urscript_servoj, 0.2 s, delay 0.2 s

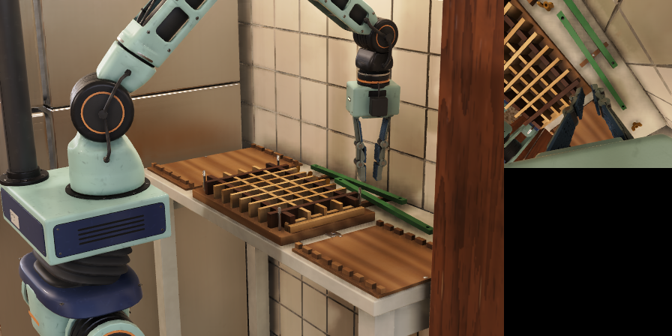R joints 20 37 14 91 -7 53 -71, 568 -77 98, 2 5 -100, 92 -40 -1, 20. Torso joints 424. Base. Camera -465 -1295 590, 50 81 -29, 85 -53 -3
servoj([0.3430, 0.6512, 0.2440, 1.5813, -0.1173, 0.9196, -1.2328])
rq_move(218)
set_torso([0.424])
set_base([0.000, 0.000, 0.0000])

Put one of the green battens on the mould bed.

servoj([0.3751, 0.7951, 0.3058, 1.4117, -0.1789, 0.9704, -1.4999])
